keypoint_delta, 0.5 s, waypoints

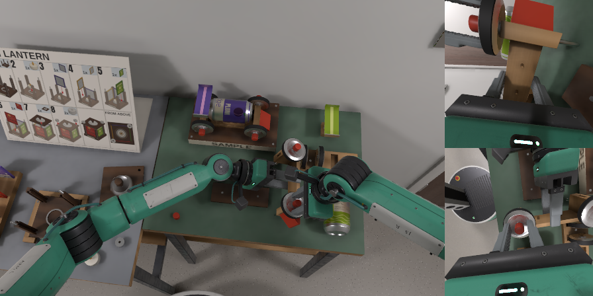R 144 921 272, -34 94 4, 8 -1 100, 32. L 142 988 352, 94 34 -8, -34 94 3, 51. Camera 1046, -4 91 42, 100 4 0

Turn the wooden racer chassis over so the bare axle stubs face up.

R517470501495498505501501495 L500500499504490501496509501
